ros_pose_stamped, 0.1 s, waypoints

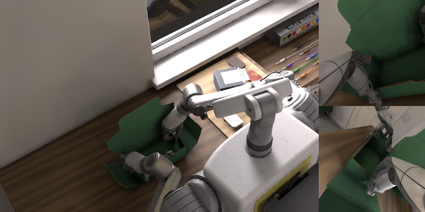R 582 -98 812, 14 -1 -99, 10 100 0, 0, tips 19 44 122, 20 58 122, 7 49 67, -11 47 60. L 542 122 836, 21 3 -98, -95 -23 -21, 104, tips 9 10 133, 24 -114 134, 7 -113 135, -11 -44 71. Base. Camera -392 584 2383, 55 -36 -75, -62 -78 -8
right_pose: {position: {x: 0.5818, y: -0.0984, z: 0.8124}, orientation: {x: 0.048, y: 0.996, z: -0.001, w: 0.071}}
right_gripper: {position: 0.0000}
right_thumb: {thumb_x: 0.0186, thumb_y: 0.0438, thumb_z: 0.1216}
right_index: {index_x: 0.0196, index_y: 0.0576, index_z: 0.1223}
right_middle: {middle_x: 0.0069, middle_y: 0.0487, middle_z: 0.0674}
right_ring: {ring_x: -0.0108, ring_y: 0.0471, ring_z: 0.0601}
left_pose: {position: {x: 0.5425, y: 0.1217, z: 0.8362}, orientation: {x: -0.780, y: 0.617, z: -0.072, w: 0.076}}
left_gripper: {position: 0.1037}
left_thumb: {thumb_x: 0.0087, thumb_y: 0.0104, thumb_z: 0.1329}
left_index: {index_x: 0.0237, index_y: -0.1139, index_z: 0.1343}
left_middle: {middle_x: 0.0066, middle_y: -0.1130, middle_z: 0.1353}
left_ring: {ring_x: -0.0105, ring_y: -0.0435, ring_z: 0.0709}
base: {forward: 0.0000, left: 0.0000, turn_left: 0.000}

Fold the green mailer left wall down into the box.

right_pose: {position: {x: 0.5813, y: -0.0996, z: 0.8064}, orientation: {x: 0.048, y: 0.996, z: -0.002, w: 0.069}}
right_thumb: {thumb_x: 0.0196, thumb_y: 0.0588, thumb_z: 0.1157}
right_index: {index_x: 0.0226, index_y: 0.0448, index_z: 0.1150}
right_middle: {middle_x: 0.0069, middle_y: 0.0479, middle_z: 0.0681}
left_pose: {position: {x: 0.5428, y: 0.1189, z: 0.8302}, orientation: {x: -0.778, y: 0.620, z: -0.069, w: 0.073}}
left_thumb: {thumb_x: 0.0086, thumb_y: 0.0090, thumb_z: 0.1337}
left_index: {index_x: 0.0280, index_y: -0.1112, index_z: 0.1352}
left_middle: {middle_x: 0.0069, middle_y: -0.1129, middle_z: 0.1358}
left_ring: {ring_x: -0.0105, ring_y: -0.0434, ring_z: 0.0703}
base: {forward: 0.0000, left: -0.0003, turn_left: 0.000}
